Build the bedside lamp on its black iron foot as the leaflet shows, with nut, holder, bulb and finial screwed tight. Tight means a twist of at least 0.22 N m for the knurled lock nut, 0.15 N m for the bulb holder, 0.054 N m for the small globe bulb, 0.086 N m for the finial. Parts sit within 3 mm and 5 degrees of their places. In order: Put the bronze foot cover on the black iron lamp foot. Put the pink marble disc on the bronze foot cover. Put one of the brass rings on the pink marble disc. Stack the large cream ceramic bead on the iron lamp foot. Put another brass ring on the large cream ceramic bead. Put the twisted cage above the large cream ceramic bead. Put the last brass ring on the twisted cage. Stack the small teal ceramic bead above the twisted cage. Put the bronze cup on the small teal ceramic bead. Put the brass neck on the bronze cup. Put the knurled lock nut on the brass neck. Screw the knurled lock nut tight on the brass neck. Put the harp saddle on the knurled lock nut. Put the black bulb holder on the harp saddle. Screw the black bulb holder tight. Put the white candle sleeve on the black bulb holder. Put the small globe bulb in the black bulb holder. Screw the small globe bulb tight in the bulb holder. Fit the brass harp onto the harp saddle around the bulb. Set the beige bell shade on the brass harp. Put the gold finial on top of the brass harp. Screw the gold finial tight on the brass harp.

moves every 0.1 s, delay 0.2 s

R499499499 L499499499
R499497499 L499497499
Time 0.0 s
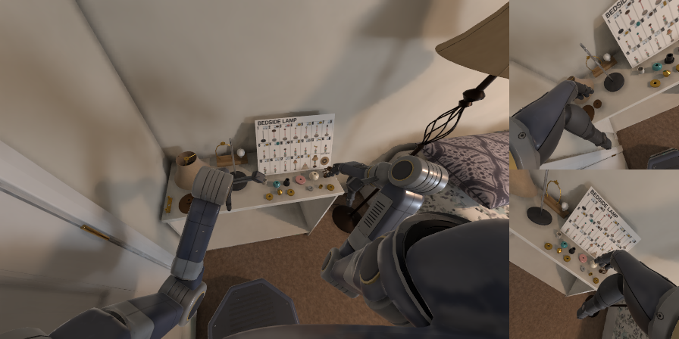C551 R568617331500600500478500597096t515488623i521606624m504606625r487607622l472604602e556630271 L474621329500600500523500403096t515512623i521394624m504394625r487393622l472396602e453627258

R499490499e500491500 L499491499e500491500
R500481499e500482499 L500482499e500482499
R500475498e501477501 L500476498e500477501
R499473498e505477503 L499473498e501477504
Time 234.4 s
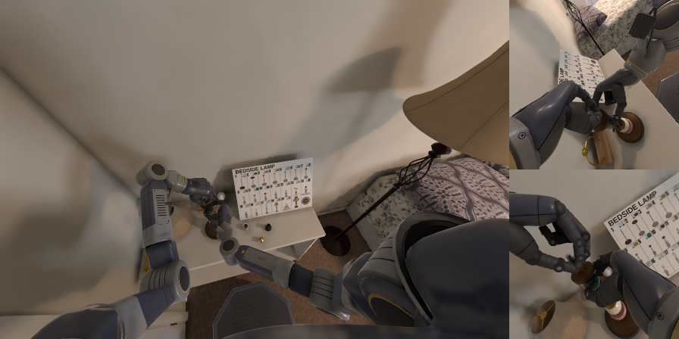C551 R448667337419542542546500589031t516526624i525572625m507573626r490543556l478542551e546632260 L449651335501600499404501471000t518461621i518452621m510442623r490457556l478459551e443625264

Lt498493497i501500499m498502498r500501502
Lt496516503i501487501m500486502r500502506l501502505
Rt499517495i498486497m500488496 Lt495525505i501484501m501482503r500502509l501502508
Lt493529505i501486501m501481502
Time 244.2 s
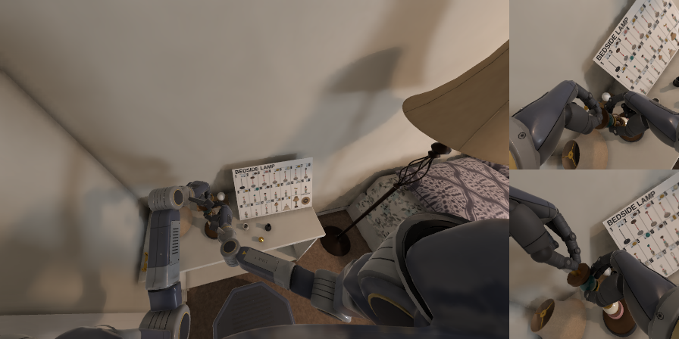C551 R449667336419542541546500589031t514522625i524569626m506567625r490541564l478540558e546632259 L448651337500600500478500402004t518463622i522453622m506436625r490460562l480461556e446632242

Lt502470483i497513493m500518491l500500498
Rt501505499 Lt503470483i496517492m501515493r500499497l500499498
Li494518492l500499498
Rt501507499i500502500m500501500r500500502l501500501 Lt505480489i494519491m501513494
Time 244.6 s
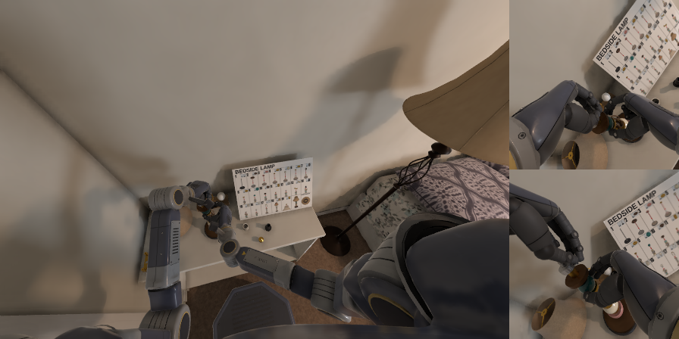C551 R448668335419542541545500589033t515519625i523566626m506567625r490541564l478540558e546632259 L448651337500600500478501402000t516453618i524451623m503446621r491460559l479460554e446632242

Rt501508499 Lt505480488i494519491m501514493r499499499l500499499
Rt501509499 Lt501514508i501496502m503493504r499500506l500501505
Rt501510499 L498500497t501511508r500501509l500502508
Rt502510499 L498500497500504500500
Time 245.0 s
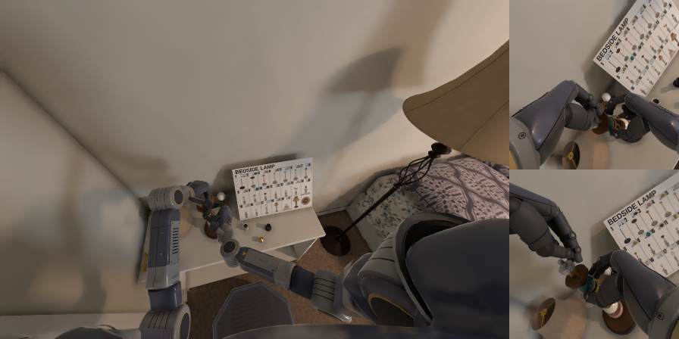C551 R448668335419542541545500589033t514520625i523568626m506568625r490541566l479540559e547632259 L448651337500600501478501402000t514447617i523455623m503446622r490459557l479459552e446632242

Rt502510498 L498501497500513500500t500509506i499501500m501499501r500500504
Rt502510498 L498501497499520500500t502497498i496510496m499509496r500499499l500499499
Ri500499500 L498501497499523500500t504483489i494518491m499518491r500500497l501500497e503498515
Rt502509498 L497501498500523500500t506474481i493523488m499522488r500500497l501499497
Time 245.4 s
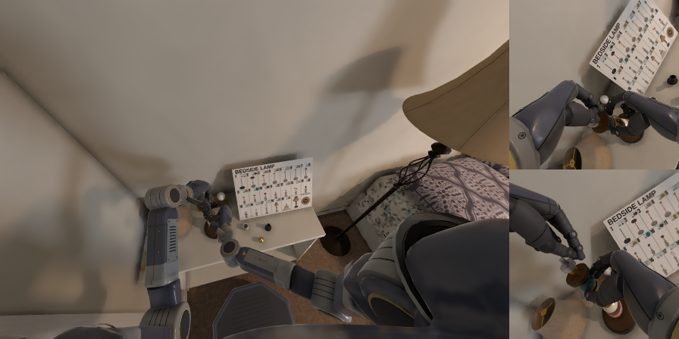C551 R448668335419542541545500589030t514524625i523569626m506568625r490541566l479540559e546632259 L448650337500600501465501406000t515446620i525447626m506440626r490460566l479461560e446631243

Rt502509498i500498499 L498501498500523500500t506475482r500500497l501499497
Ri500497499 L498500497500519500500r500500497l501500497
Li494520490r500500497l500500498
Rt503508499i500496500 Lt506476483r500500497l500500498
